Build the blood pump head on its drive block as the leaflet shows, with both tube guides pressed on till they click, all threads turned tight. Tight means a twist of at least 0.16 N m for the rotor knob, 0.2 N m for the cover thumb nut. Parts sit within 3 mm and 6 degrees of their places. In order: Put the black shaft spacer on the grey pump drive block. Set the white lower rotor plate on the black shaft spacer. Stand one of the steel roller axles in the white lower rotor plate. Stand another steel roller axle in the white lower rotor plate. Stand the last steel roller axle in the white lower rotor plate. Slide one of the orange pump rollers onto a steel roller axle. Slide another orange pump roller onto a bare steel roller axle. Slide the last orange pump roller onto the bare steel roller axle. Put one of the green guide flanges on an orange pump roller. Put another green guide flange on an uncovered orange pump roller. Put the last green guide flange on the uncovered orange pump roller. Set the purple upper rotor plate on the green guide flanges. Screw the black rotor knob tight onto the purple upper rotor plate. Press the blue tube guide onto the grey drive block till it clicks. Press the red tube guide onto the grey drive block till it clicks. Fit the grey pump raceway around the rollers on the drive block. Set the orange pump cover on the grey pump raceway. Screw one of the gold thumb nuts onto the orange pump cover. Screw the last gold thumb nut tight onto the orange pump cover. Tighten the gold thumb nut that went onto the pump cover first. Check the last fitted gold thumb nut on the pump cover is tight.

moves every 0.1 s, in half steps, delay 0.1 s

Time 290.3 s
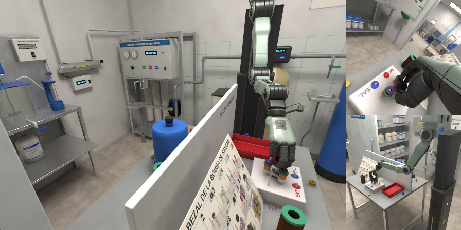C524 R598614385500600500475500403043t519525648i531587650m508587650r487548579e622556498

hold
hold
R500478500i500498500m500498500
R502458504502504500500t500504501i500495500m500495500
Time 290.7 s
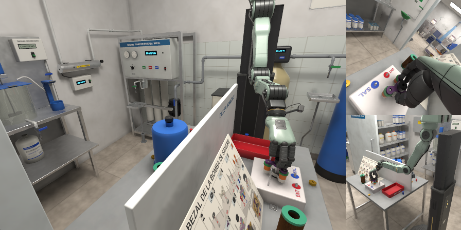C524 R597614385500600500475500403043t519525648i531587650m508587650r487548579e622556499

R509460523502512500500
R518472546504522500500
R521486562504530500500t500504499i500497499m500497499
R520498570504534500500t500502500i500499500m500500499
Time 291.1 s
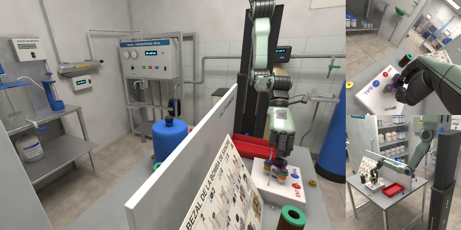C524 R600606392500600501463501407034t519529649i531582650m508582650r487548579e625558503

R516504571502536500500t500501500
R512506569502538500500i500501500m500501500
R510508567502538500500
R508512566502538500500
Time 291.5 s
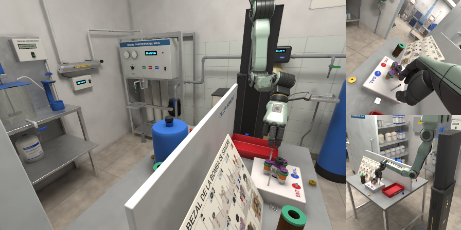C524 R603606407501600501439502421032t519531649i531581650m508582649r487548579e630563515

R507518562502536498500
R507522560504536498500
R507524560504538498500
R505526560504538498500
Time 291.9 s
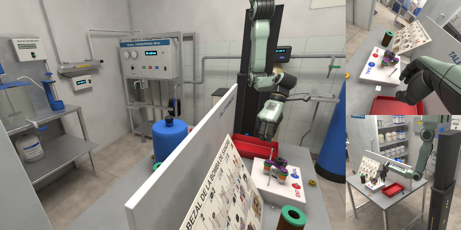C524 R605610421503600501419504442032t519531649i531582650m508582649r487548579e633565525

R505526562502536500500
R503524562502536500500
R503524562502536500500
R503522560502536502500
